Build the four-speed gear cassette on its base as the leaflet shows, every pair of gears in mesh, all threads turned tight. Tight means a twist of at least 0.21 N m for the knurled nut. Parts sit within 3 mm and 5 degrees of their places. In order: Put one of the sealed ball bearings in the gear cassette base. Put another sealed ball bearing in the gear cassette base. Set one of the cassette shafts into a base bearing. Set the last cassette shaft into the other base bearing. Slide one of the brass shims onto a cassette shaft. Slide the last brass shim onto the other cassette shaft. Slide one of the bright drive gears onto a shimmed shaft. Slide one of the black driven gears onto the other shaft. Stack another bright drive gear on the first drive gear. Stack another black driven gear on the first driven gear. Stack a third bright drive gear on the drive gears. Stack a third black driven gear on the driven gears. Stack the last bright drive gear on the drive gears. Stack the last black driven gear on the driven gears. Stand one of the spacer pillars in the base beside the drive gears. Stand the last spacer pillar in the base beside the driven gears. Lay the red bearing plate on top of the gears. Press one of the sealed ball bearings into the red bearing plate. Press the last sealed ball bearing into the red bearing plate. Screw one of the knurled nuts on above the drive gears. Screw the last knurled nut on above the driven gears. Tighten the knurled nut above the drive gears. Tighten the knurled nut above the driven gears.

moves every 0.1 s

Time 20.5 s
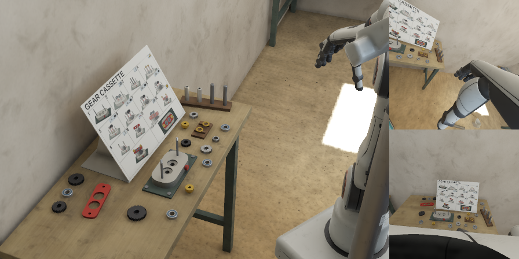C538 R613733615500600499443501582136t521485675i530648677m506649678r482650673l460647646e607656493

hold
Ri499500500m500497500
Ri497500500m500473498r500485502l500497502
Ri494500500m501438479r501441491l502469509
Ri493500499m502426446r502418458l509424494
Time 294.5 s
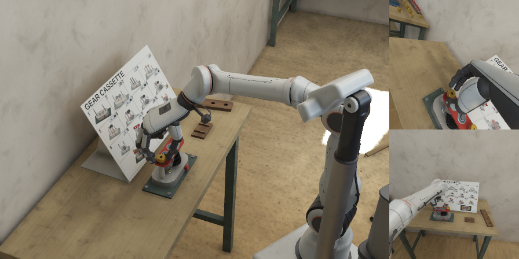C538 R474780574496600500401496486032t521540677i534593678m508593678r486557594l469555585e595706528

R501499500
hold
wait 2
R501499500500499500500t500505500i500495500m500495500
hold
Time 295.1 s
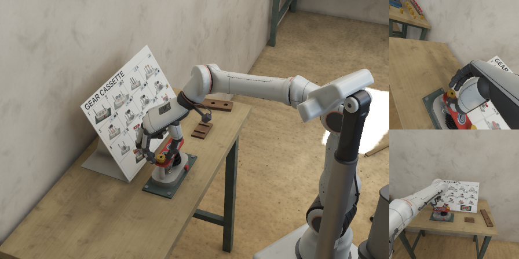C538 R473780574496600500401496485032t521540677i534593678m508593678r486557594l469555585e594706528

Rt500505500i499494500m500495500
Rt500499500i499494500m500495500
Ri500494500m501495500
R501500500i500494500m501495500
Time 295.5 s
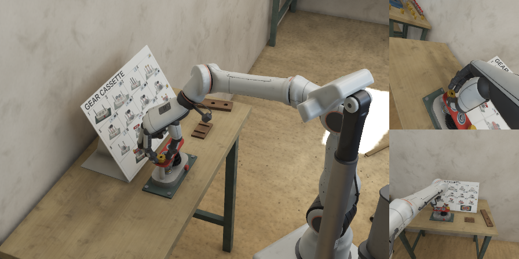C538 R473780574496600500401496484023t521541677i534584679m509585678r486557594l469555585e594706528

Rt501507499i500497499m500498499l501500499
Rt502519495i498494497m499494496r500501497l501501497
Rt503528491i498489495m499489494r500500496l501501496
Rt503530490i497486495m499487494r500500496l501501496
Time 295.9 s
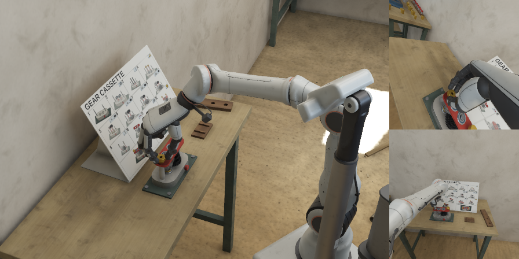C538 R474780574496600500401496484018t521544676i534583678m509584677r486557590l470556581e594706528

R501499500500505500500r500500496l501501496
R501499500500512500500r500500496l501501497
R501499500500517500500r500501496l500501497
R501499500500518500500r499501496l500500497
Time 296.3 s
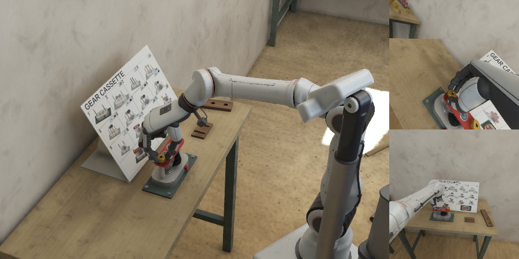C538 R474780573497600500400497504017t518545676i533582678m508585678r486558585l470558577e597705526

R501499501500518500500t507528491r499501496l500501497
R501499501500518500500
R501499501501518500500t510528491m500485494r500501497l500501497
R501499502501519500500
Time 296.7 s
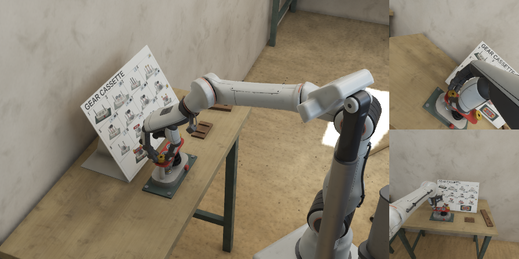C538 R473780573497600501405497530017t515545676i533580677m509586678r486559581l469559573e601705524

R502500502500519500500t512528491i498489496m499484493r500502498l500501498
R502500502500519500500
R502500502501519499500t514528491m498483492r499502499
R501500501501519499500
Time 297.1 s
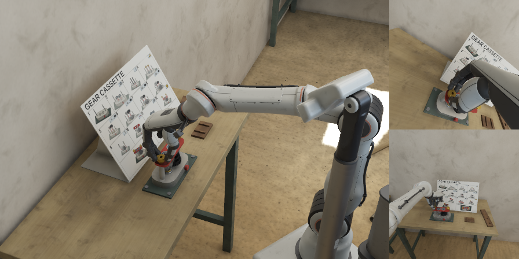C538 R473780574497600501415497552016t515546676i535581678m509585678r486560580l469560572e603706524

R501500500500519499500t515527491i496488495
R502500501500519500500
R502500502500520500500
R502500502500520499500
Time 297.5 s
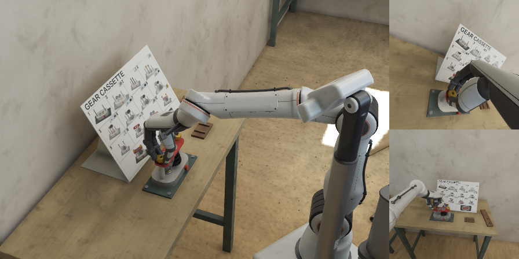C538 R473780573497600502435496576016t519546676i534580677m508586678r485561580l469560572e601705525

R502500502500515499500t514527491
hold
R504499502500503499500t501524492i498491497m500482492
hold
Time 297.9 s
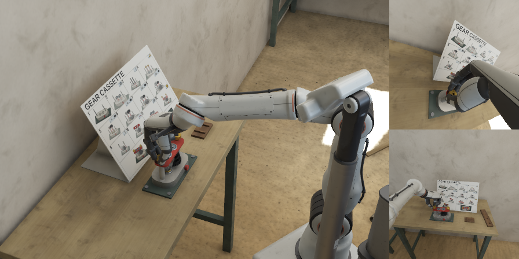C538 R472780573497600503443496582013t527548676i534578677m509586678r485561580l469560572e598705525

Rt500524492m499481492
Rt500513496i498496498m499490496
R504499502t500501500i499500500m499500500
Rt500499500i500501500m500501500
R504499502t500499500i500501500m500501500
Rt499499499i500501499m500502499
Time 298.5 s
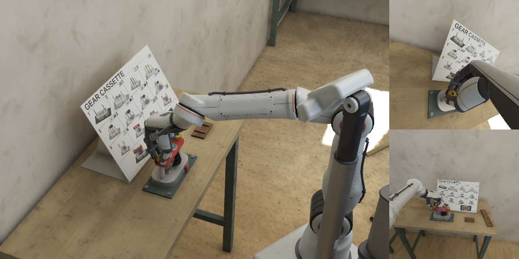C538 R473780574498600503443496582019t528545676i534582678m508588679r485561580l469560572e598705525

Rt499499499i499501499m500503500
R502496501t497495500i500509500m500505500r500500504l501498504
R502490500t494494500i500511500r500499506l500498504
R502484501500498500500t494494501i499509501m501502500r501495507l501497508
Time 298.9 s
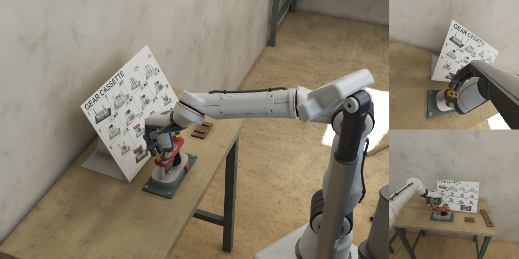C538 R473779574498600503444496582028t526541676i534589677m508592678r485560582l469558574e599705525

R503481503500495500500t497499501i499502501r500498507l500499505
R504484506500493500500t499502500r500501505l500500504
R505490509500491500500r500501505l501500502
R506496511500487500500r500500503l501500502
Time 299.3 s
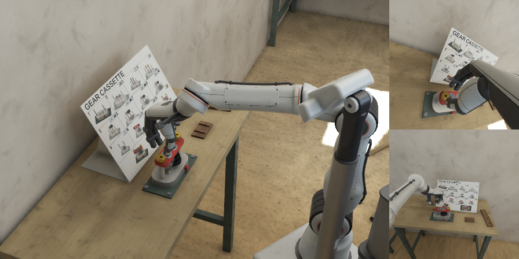C538 R474772576498600503437496577033t522539677i533593678m509593678r486558590l469557581e601705525

R507499514500484500500r500499502l501500502
R508499516500482501500r500499501l500500502
R508499517500482501500l500499501
R508499517500482501500l501499501
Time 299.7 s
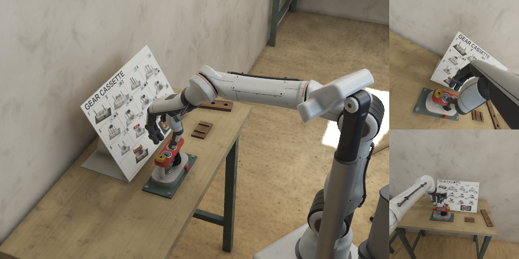C538 R477772583498600502417497556032t522540676i533593678m509593678r486557594l469556584e603706523

R508499517500482500500
R508499517500481500500
R508499517500481501500
R508499517500482501500
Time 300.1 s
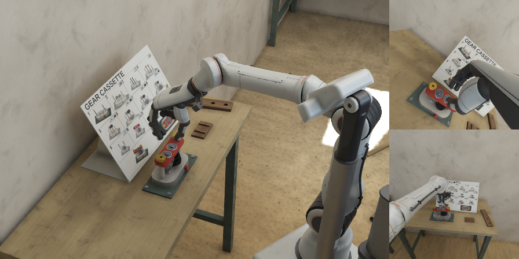C538 R480772589497600501406497534032t522540676i533593678m509593678r486557594l470556584e600705524

R508500516500482500500
R508499516500482500500
R508500516500482500500
R507500515500484500500
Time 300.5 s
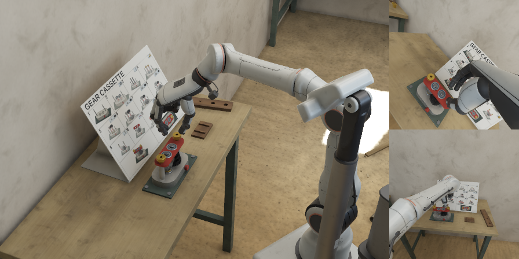C538 R484772597496600500400496503032t522540676i533593678m509593678r486557594l470556584e594706529

R506502512500486500500
R505506509500489500500
R504514507500493500500
R502518504500496500500
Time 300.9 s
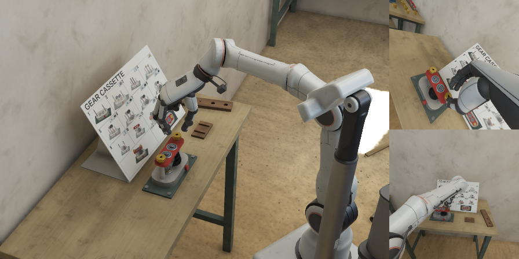C538 R485774601496600500401496487032t522540676i533593678m509593678r486557594l470556584e590706535

R501517501
R501511500
hold
R501500500
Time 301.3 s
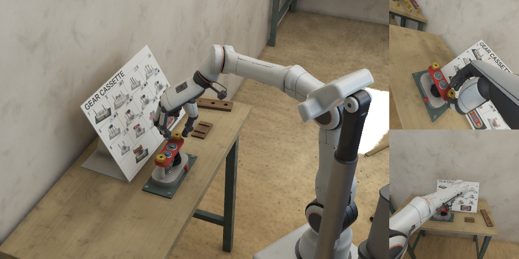C538 R485780601496600500401496485032t522540676i533593678m509593678r486557594l470556584e589706536

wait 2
Rt500504501i500494500m500494500
hold
Rt500505500i500494500m500494500
Rt500501500i500494500m500494500
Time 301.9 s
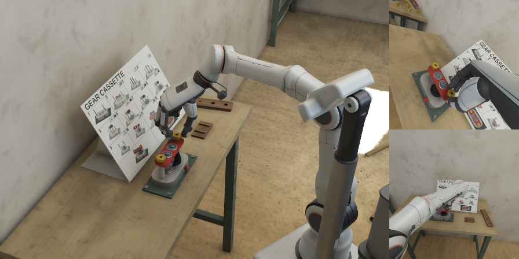C538 R485780601496600500401496485023t522543677i533587678m509587678r486557594l470556584e589706536

Ri500497500m500494500
Rt500507498i500497498m499497498
Rt501519495i499493497m499494496r500501497l500500497
Rt502528491i498488496m499489494r500500496l501500496
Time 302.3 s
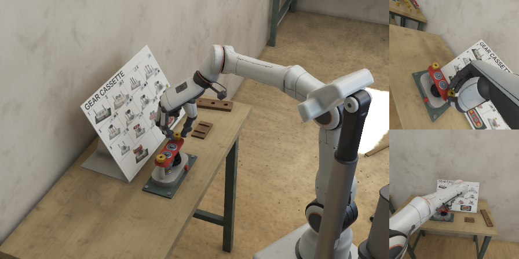C538 R485780601496600500401496485020t521544677i534585678m509585678r486557593l470556583e589707536

R501499499500504500500r500500496l501501496
R501499499500512500500t503527491i498487496m500488495r500500496l501501496
R501498499500517500500t503529490i498486495m499487494r500500496
R501498499500518500500r500501496l500501497
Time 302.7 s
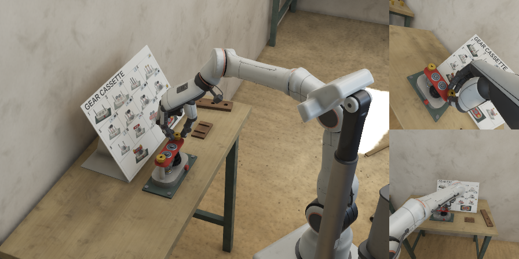C538 R486780601497600500400497503017t518546676i535584678m508585678r486557587l470557578e592706532

R501499499500518500500t506529490r500501496l500501497
R501499500500519500500t508529490r499501496l500501497
R501499500500519500500
R501499500501518500500t511528490i496488496m500486494r500501497l500501497
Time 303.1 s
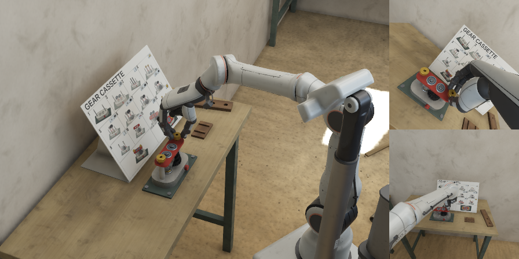C538 R485780601497600500405497531016t515547676i535583677m508585678r486558582l470558574e596705527

R501499500501518500500
R501499500500519500500t513528491r500502498l500501498
R501499500500519499500
R501499500500519499500t515528490i497487495r499502499
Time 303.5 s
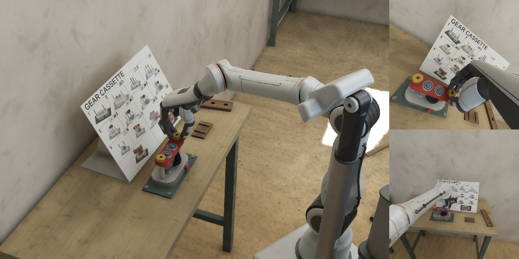C538 R485780601497600501417497555016t514547676i534583678m509585678r486560580l469559572e600705524

R501499500500519500500
R501499499500519500500t517528490
R500499498500519499500
R500499499500519499500
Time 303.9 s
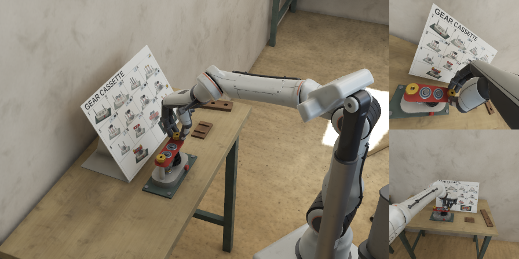C538 R486780601498600502435497576016t516547676i534584678m509585678r486561579l469559572e600705524

R500499500500515500500
R500499500500508500500t516528490i496485494m499485493
hold
Rt518529490
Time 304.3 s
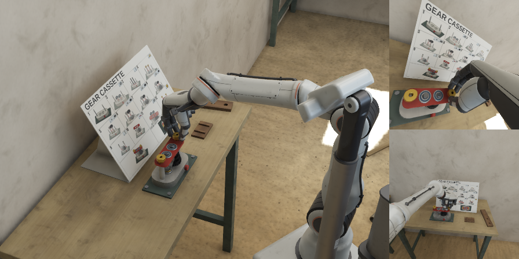C538 R485780601498600503442497582017t519546676i534584678m508585678r486561579l469559572e600705525

hold
Rt503515496i498493498m500493497
R501498500500501500500t493501499i501500500m501500500
Rt494500499i500501500m500501500
Rt495499499i500502500m500501500
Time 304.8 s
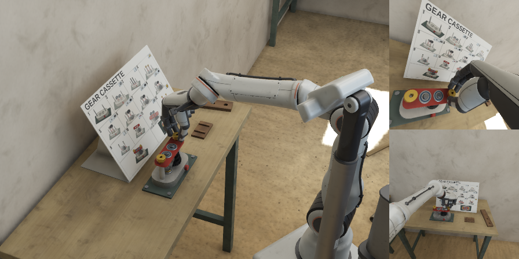C538 R485780601498600503443497582020t520544676i535584678m508586678r486561579l469559572e599705525

Rt498499500i500502500m500501500
Rt499499500i500503500m500502500
R501499500500499500500t501495500i500507500m500507499r500498505l501498505
R501499500500497500500t503496500i499506500m500506499l500498504
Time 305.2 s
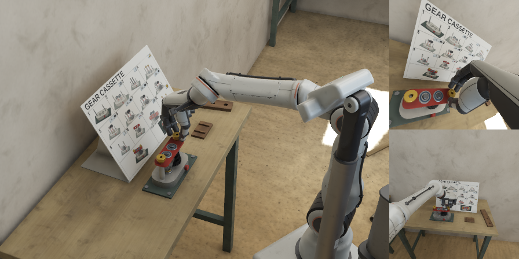C538 R485780601498600503443497582027t517542676i535589678m508590678r486560581l469559573e599705525

R502500500500493500500t503498500r501496506l501498508
R502500500500489500500t503500500m501500500r500498507l501499504
R501499500500486500500r500499506
R501499500500484500500r500501505l500500502
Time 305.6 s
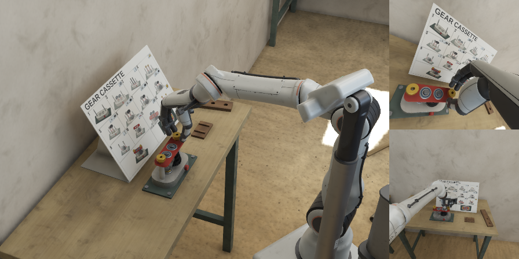C538 R485780601499600502431497572032t521539676i534593678m509593678r486557590l470556580e600705524

R501499500500483501500r500500503
R501499501500482501500r500500503l500500502
R501499501500482501500l500500502
R501499501499483501500
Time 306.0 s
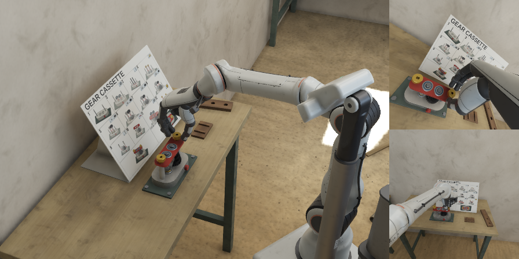C538 R485780601498600502414497550032t521539676i534593678m509593678r486557594l469556582e599705525

R502499500499483500500l501500502
R501500500500482500500l501499501
R501500500500482501500l501499501
R501500500499482501500
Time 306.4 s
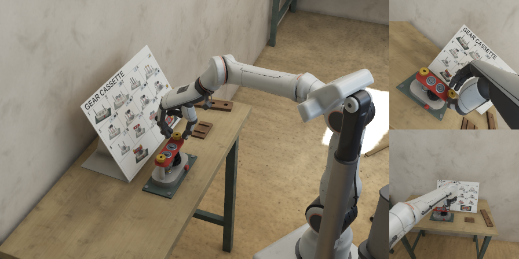C538 R485780601497600501403497525032t521539676i534593678m509593678r486557594l470556584e596705527

R501500501499482500500
R501500501500482500500
R501499500500483500500
R501499500499485500500
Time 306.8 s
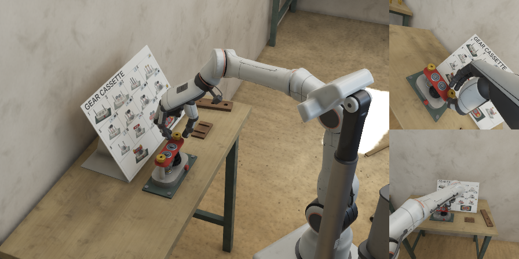C538 R485780601497600501400497502032t521539676i534593678m509593678r486557594l470555584e592706532

R501500500499488500500
R501500500500492500500
R502500500500496500500
hold
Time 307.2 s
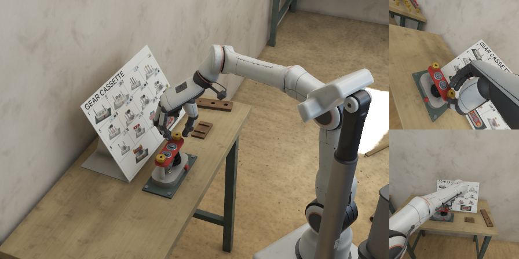C538 R485780601497600500401497485032t521539676i534593678m509593678r486557594l470555584e589706535

R501499500
hold
hold
Rt500504500i500496500m500496500
hold
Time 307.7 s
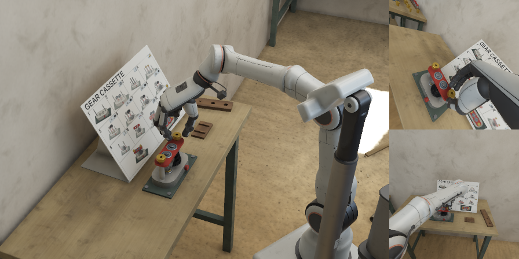C538 R486780601497600500401497485030t521540676i534592678m509592678r486557594l470555584e589706536

Ri500495500m500495500
Rt500503500i500495500m500496500
Rt500498500i500495500m500495500
Ri500495500m499500500
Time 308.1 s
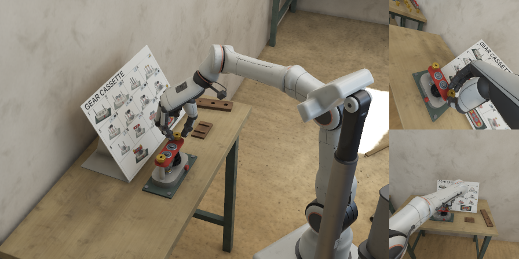C538 R485780601497600500401497485023t521543676i534586678m509587678r486557594l470555584e589706536

Rt501504499i499498499m500498499r500500499
Rt502516496i499494497m500493497r500501496l500501497
Rt502525493i498489496m499489495r500500496l501500496
Rt502518495i498491497m499491496r500500496l501501496
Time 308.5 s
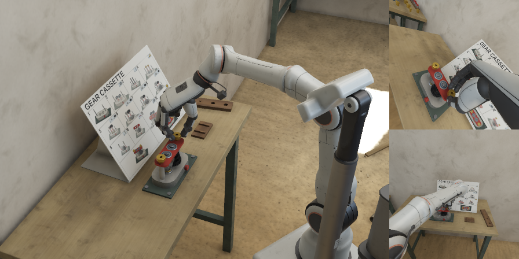C538 R486780601497600500401497485018t521545676i534584677m508585677r486557590l470556581e589706536

R501499500500504500500r500500496l501501496
R501499500500511500500t502517495m500492497r500500496
R501499500500517500500r500501496l500501497
R501499500500518500500r499501496l500501497
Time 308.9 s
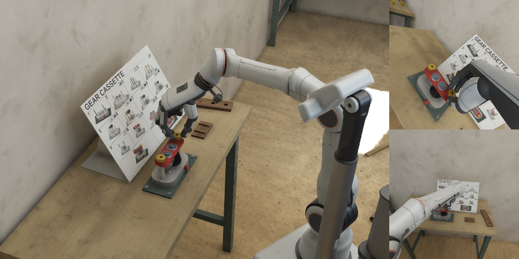C538 R486780601497600499400497503018t519545676i533584677m509586677r486557585l470558577e592706532

R501499500500518500500
R501499501501519500500t506519495m500490496r500501496l500501497
R501499501501519500500t507521494i498491497m499488495r500501497l500501497
R501500501501518500500t509524492i498490496m499486494r500502497
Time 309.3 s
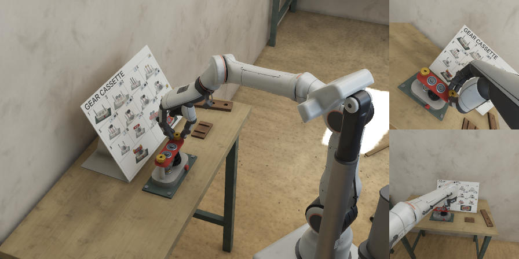C538 R485780601497600500404497527018t517546675i533583677m509587678r486558581l469559573e596705527

R501500501501519500500t510525492
R501499501501519500500i498490497r499502499
R501499501501519500500t512525492r499502499
R501500500500519500500
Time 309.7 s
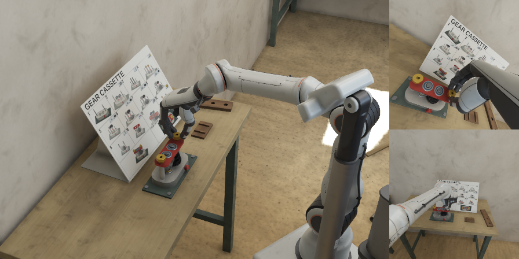C538 R485780601497600502415497553017t514546675i534583677m509586678r486560580l469559572e600705524

R501500500500519500500t514525492i497489496m499486494
R501500500500519500500
R501500500500519499500t517525492
R501500499500519499500
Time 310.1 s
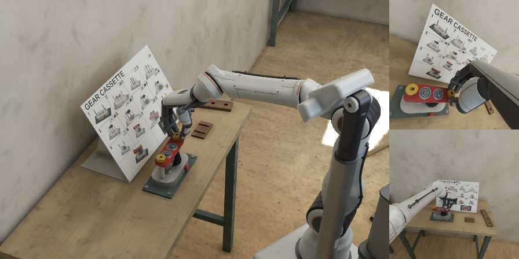C538 R485780601498600502435497576016t516547675i534584678m508584677r486561580l469559572e600705524

R501500499500515500500
R501501500500507500500t515525492i496487495
hold
hold
R501501500t509513497i499493498m500494498
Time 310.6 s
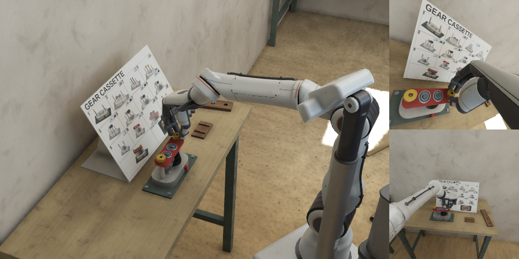C538 R485780601498600503442496582017t516546675i535584678m508585677r486561580l469559572e600705525

Rt500501500i501500500m501500500
Rt500499500i500501500m500501500
R501500499t501499500i499502500m500501500
Rt501498500i499502500m499502500
Rt501498500i500502500m500503500
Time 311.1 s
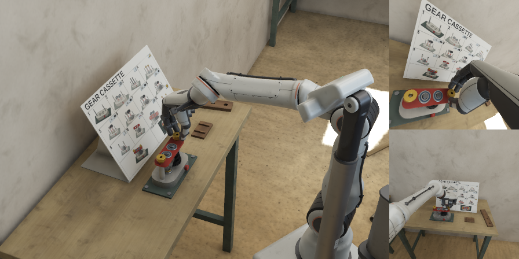C538 R485780601498600503443497582022t515544676i534587678m508587678r486561580l469559572e600705525

R501500500500499500500t503495500i500506500m500507500r500498505l501498503
R501500500500496500500t504496501i500507500l501496505
R501500500500491500500t504498501i499504500r501496506l501498507
R501499500500487500500r500498507l500499504
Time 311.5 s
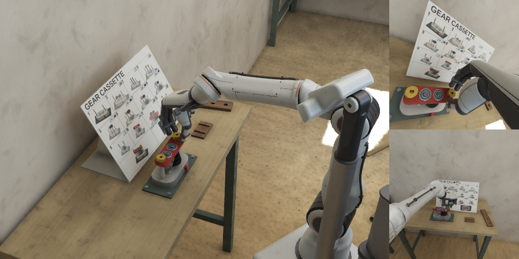C538 R485780601498600503437497578033t519540676i534593678m508593678r486558585l469556578e600705524

R501499500500484500500t502500500m501500500r500499506
R501499501500483501500t501500500r500501505l500500502
R501499501500482501500r500500503l501500502
R501499500500482501500r500500503l501500502
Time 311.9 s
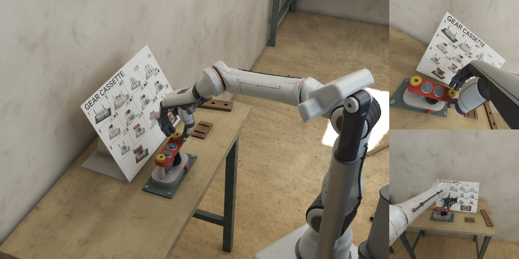C538 R485780601498600502417497556032t521540676i533593678m509593678r486557593l469556582e600705524

R501499500499483501500l501500503
R502499501499483500500
R501499501500482500500
R501500500500482501500l500500501
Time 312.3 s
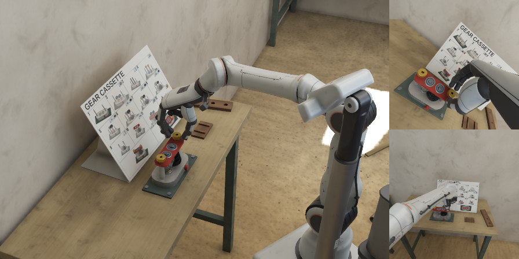C538 R485780601498600502406497535032t521540676i533593678m509593678r486557594l470556584e598705526

R501500500499483501500
R501499500499483500500
R501499501500482500500
R501500501500482500500
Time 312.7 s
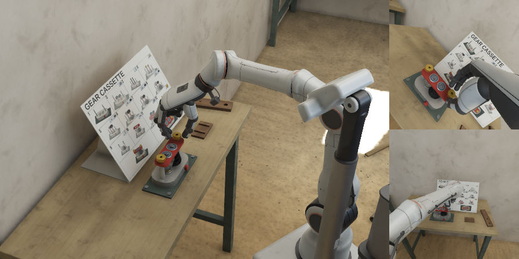C538 R485780601497600501400497505032t521540676i533593678m509593678r486557594l470556585e594706530

R501500500499483500500
R501500500499486500500
R501500500500490500500
R501500500500494500500
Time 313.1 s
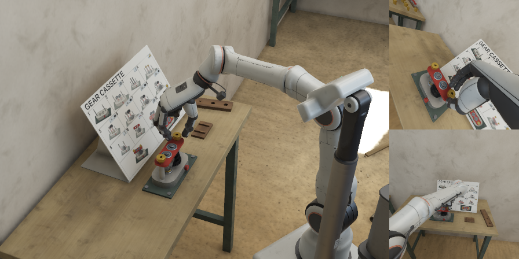C538 R485780601497600500401497486032t521540676i533593678m509593678r486557594l470556585e589706535

hold
hold
Rt500502500i500498500m500498500
Rt500505500i500496500m500495500
Ri500495500
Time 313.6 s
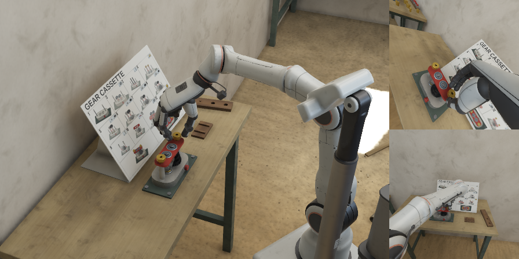C538 R485780601497600500401497485028t521542676i533591678m509591678r486557594l470556585e589706536

Rt500504500i500495500m500495500
Rt500499500i500495500m500495500
Ri500495500m500495500
Rt500501500i501500500m500499500
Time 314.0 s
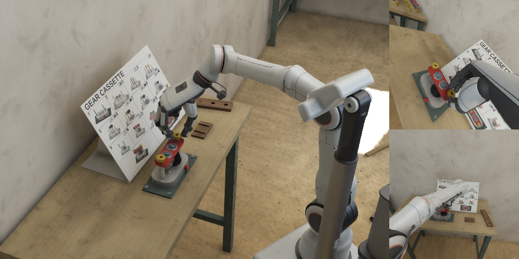C538 R485780601497600500401497485022t521542677i534585678m509586678r486557594l470556585e589706536

Rt501513497i499497498m499496498r500500498l501500498
Rt502523494i498492497m499492496r500500496l501500496
Rt503530490i498487496m499487494r500500496
R501499500500501500500t503528490r500500496l501501496
